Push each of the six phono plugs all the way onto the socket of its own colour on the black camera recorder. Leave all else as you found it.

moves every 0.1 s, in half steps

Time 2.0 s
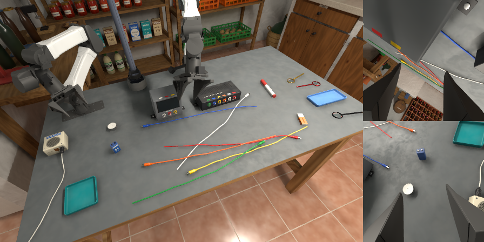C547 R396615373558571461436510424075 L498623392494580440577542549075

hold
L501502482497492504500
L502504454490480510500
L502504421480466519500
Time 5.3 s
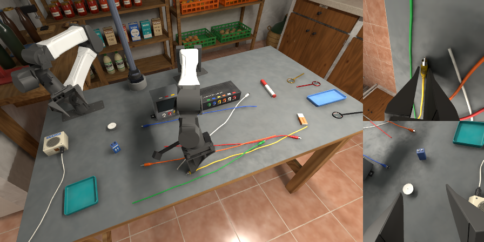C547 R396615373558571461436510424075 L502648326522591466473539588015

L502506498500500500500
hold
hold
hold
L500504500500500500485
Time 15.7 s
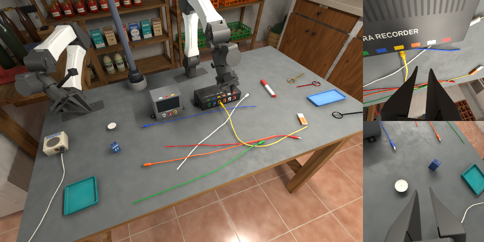C547 R405618374563569465494460409021 L546630408531589467595472513021

R540510503437432523500 L581492561479566470500
R540510503435432523500 L587502572510570479500
R540510503435432521500 L580510573533566506500
R542510503435434521500 L565516568543558530500
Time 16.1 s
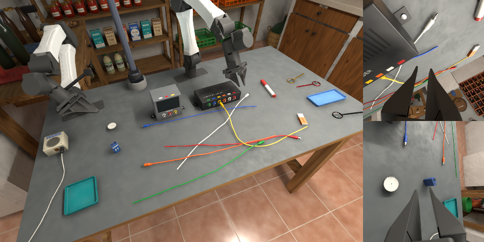C547 R413620375568565467538429440021 L562630421523586454589462473021

R544512504436432519500 L551520556539548545500
R546516504438432519500 L539526545526540549500
R546516504438430519500 L531530534513530543500
R548516504438430519500 L526530525503524531500
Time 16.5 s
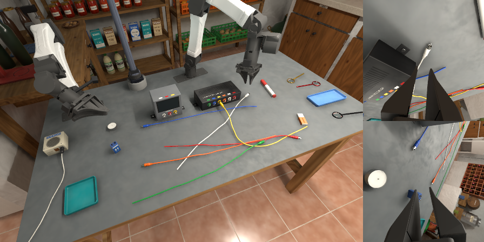C547 R421622376575561473562422496021 L570634430486595471583495445021

R550518505440428520500 L516522515499514518500
R552520507443426522500
R552522507445422525500
R552524507449422525500
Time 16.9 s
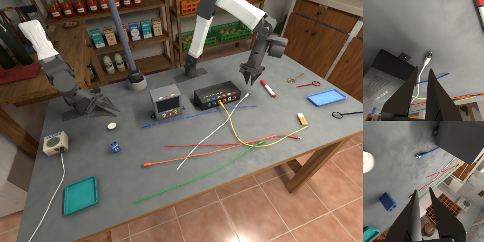C547 R431626378575564487560441554021 L572637432477593471580501440021

R552528505453420526500
R548532506457420527500
R541542507461418528500
R533550506463420528500
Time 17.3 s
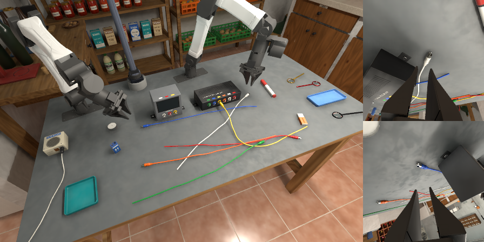C547 R440632379566575504528471591021 L572637432477593471580501440021

R523550506465424524500
R515546505471434517500
R513540504478448512500
R513534504484462507500
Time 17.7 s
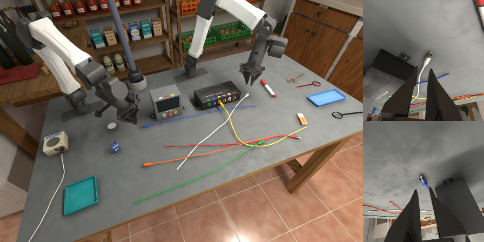C547 R443641380551585514487491599021 L572637432477593471580501440021

R510522502491478503500
R504510501
R502502498498498500500
hold
R502502500
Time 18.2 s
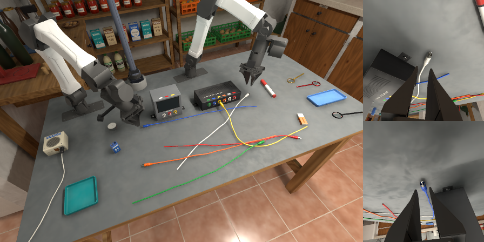C547 R445643380548586516478495597021 L572637432477593471580501440021

R518512501496498497500
R532520504495498495500
R532522504
R520520504
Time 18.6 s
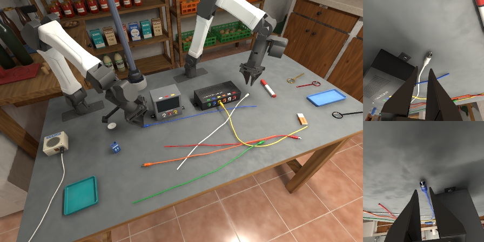C547 R449646381550585515477497597021 L572637432477593471580501440021

R510516502498500500500
R506512501
hold
hold
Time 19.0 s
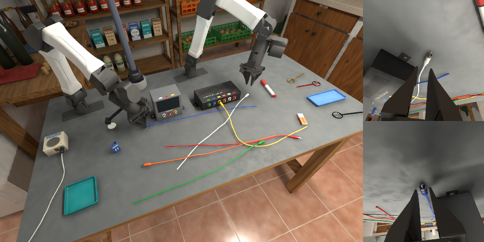C547 R450648381550585514477498597021 L572637432477593471580501440021

hold
R502504500
R504508501500500500494
hold
hold
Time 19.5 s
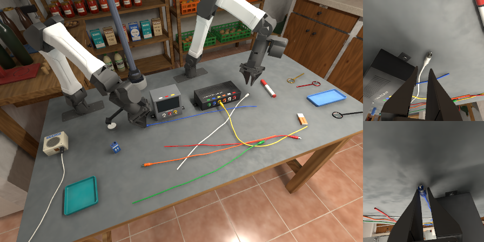C547 R451649382550585515476497597015 L572637432477593471580501440021

hold
R503504496498500500485
hold
hold
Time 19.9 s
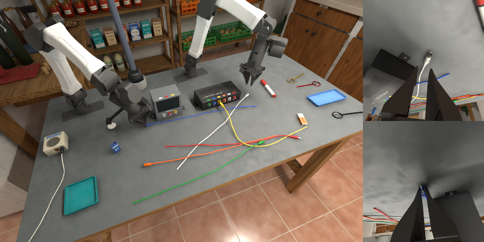C547 R451649382550585515476497597009 L572637432477593471580501440021

hold
hold
hold
R501480494494506497500
R506456491491514492500
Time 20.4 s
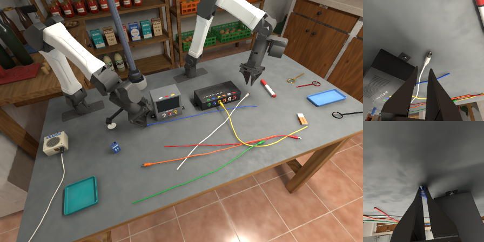C547 R451648382551585514477498597009 L572637432477593471580501440021

R520432481489526482500
R537424466488538474500
R563446442494550479500
R578484425504556491500
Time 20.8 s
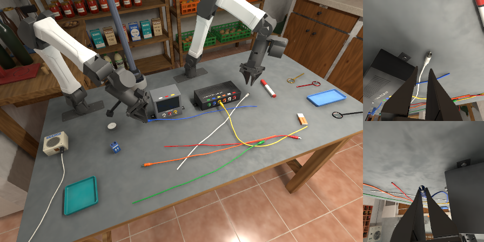C547 R456637377562578498496505600009 L572637432477593471580501440021

R564530436511554508500
R540562456517546519500
R519568475515534521500
R512556488510522514500
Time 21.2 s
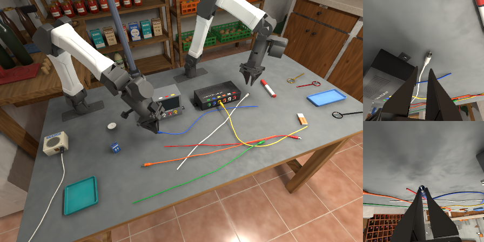C547 R467644366553584484530499595009 L572637432477593471580501440021

R508534491505514507500
hold
hold
hold
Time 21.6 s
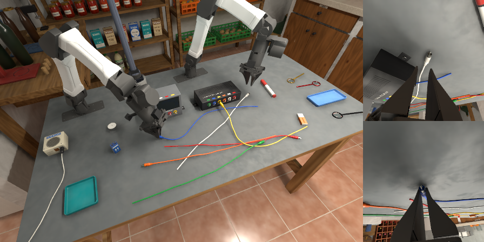C547 R468649366549586483536498593009 L572637432477593471580501440021

R500500500500500500510
hold
hold
hold
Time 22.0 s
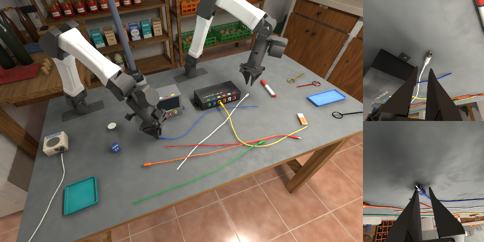C547 R468649366549586483536498593019 L572637432477593471580501440021

hold
hold
L500532480500510500500
L498562465500516502500
L495560469
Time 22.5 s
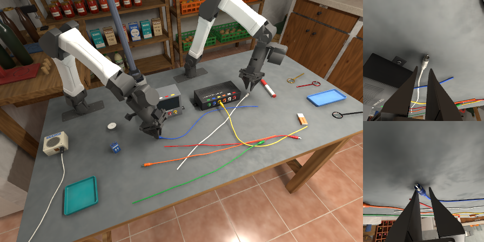C547 R468649366549586483536498593019 L572644428474593473576502435021

L495538483500506500500
R500500498 L495520491
L497512495
L500508498
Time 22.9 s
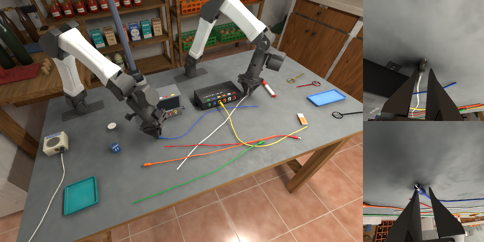C547 R468649365549586483536498593019 L571648426474593473575502434021

L500504498
hold
hold
L502506502
L502508502500500500494
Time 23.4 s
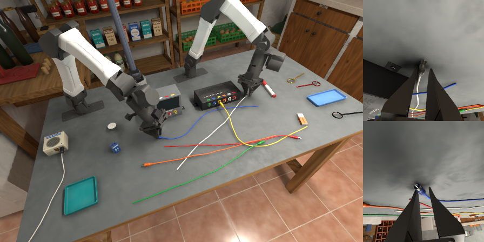C547 R468649365549586483536498593019 L571648426474593473575502434021

hold
hold
L500502500
L500502500500500500485
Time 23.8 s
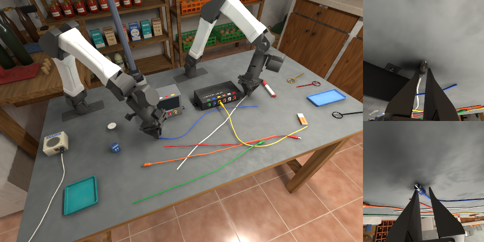C547 R468649365549586483536498593019 L571649426474593473575502434015

hold
hold
hold
R497474495498502498500 L501484496499492494500
R490446490495506493500 L499464494495484485500
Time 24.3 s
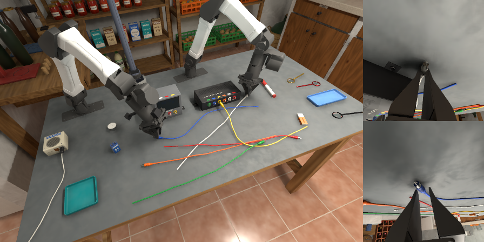C547 R467646365550585482537498593019 L571647426477593472577500436010

R472416477491512484500 L498448489485472473500
R452400461486518475500 L495442483476464463500
R427408442483526473500 L489444468465460459500
R409426427482534474500 L482450452454460459500
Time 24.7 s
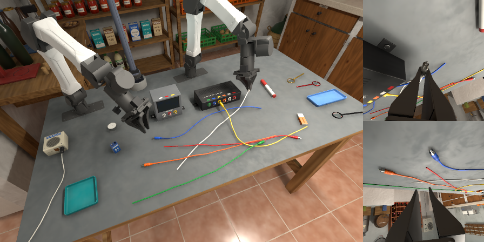C547 R459630358558576470546500589019 L570638422503590457585475454010

R397446417485540479500 L470462430448456474500
R393458414487542483500 L461476412450454493500
R386464413492544490500 L454490406468452519500
R382466412495546495500 L451502412489452541500
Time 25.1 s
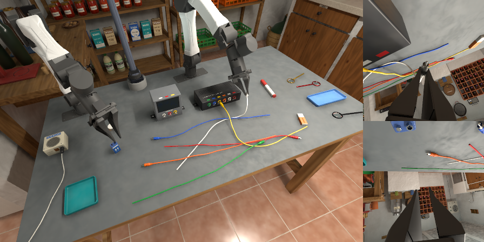C547 R437620340553565446571501570019 L563633405525574438593464494010

R381468414500546498500 L452516426511454553500
R383472416504546501500 L455528443525458555500
R396474425504540503500 L461540471532458550500
R412480436502534502500 L466546496531456542500
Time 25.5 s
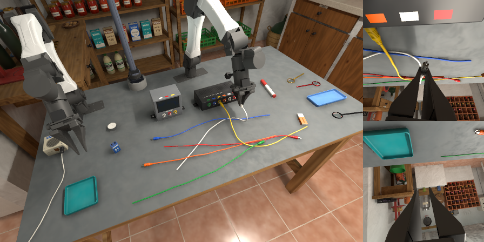C547 R416615324536566434588500548019 L555638396513589456598495520010

R444488460502520500500 L474540518525460531500
R473496483 L481528529517468519500
L485516530508482510500
R498500500 L487508526503490505500
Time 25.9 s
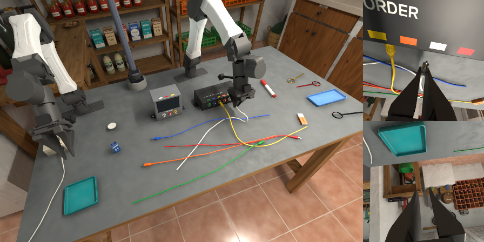C547 R411614321532566432591500542019 L551643401509594467593504537010

L493504519
hold
L500500502
hold
L500498502
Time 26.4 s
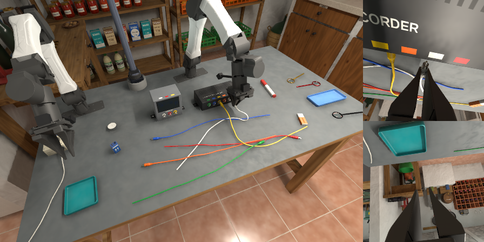C547 R411614321532566432591500542019 L551643403509594467592504538010

L498498512
L498498522
L499498518
L498498510
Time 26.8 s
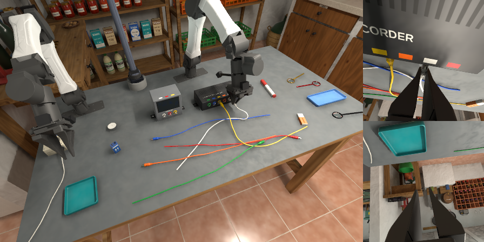C547 R411614321532566432591500542019 L550643405509594467592504539010

hold
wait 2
L498502502
hold
hold
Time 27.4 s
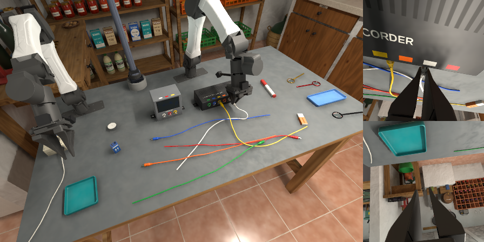C547 R411614321532566432591500542019 L550643406509594468592504539010

hold
L498498502
L497498508500502500500
L488502524509500504500
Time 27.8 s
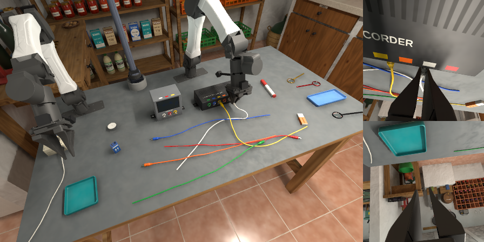C547 R411614321532566432591500542019 L550643407509594468592504538010

L479506541517500507500
L479506541517500509500
hold
hold
L464506567526498513500
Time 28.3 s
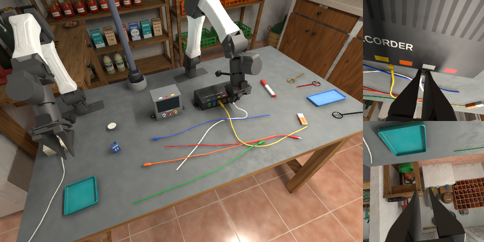C547 R411614321532566432591500542019 L549643408509595469592504538010

L443508604541498520500
L419502646560498531500
L398496687578498540500
L395494689580498543500
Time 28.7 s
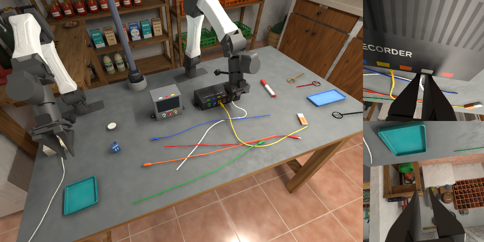C547 R411614321532566432591500542019 L548643411509595471592503539010

L399496679578498540500
L423500635559498533500
L451502583537498521500
L481496529513500508500
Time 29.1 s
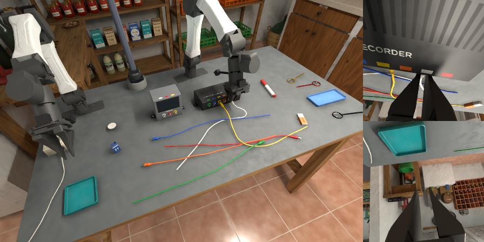C547 R411614321532566432591500542019 L548643411510595469592503538010

L505490485494500499500
L508490477491500496500
L509490481
L509490485492500497500
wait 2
L506494491496500499500
L502496498498500500512
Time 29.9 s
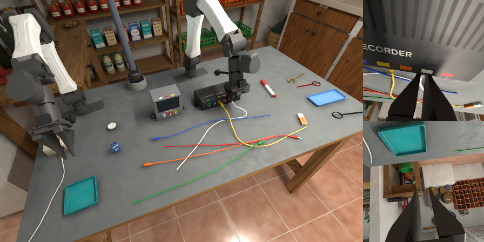C547 R411614321532566432591500542019 L549643410509594468592504538010

L500496498
L500496498498500500500
hold
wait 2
L498474489498496500500
